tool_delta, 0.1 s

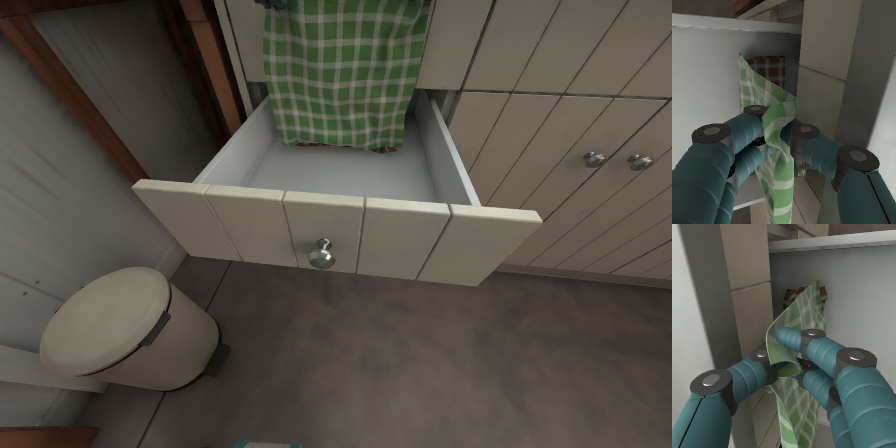R 116 13 436, 4 93 36, -10 37 -93, 0, tips 0 -2 145, 12 2 146, -12 0 147. L -91 23 460, 5 93 37, 12 -38 92, 0, tips 0 2 144, 12 -2 146, -12 -2 146. Base. Head 7 49. Camera 895, 0 75 66, 100 0 0

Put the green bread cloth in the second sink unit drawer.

R500502500500500500500t500530478i500476485m500474483 L500498500501500501500t500469478i500525484m500525485 B500500500 E500500
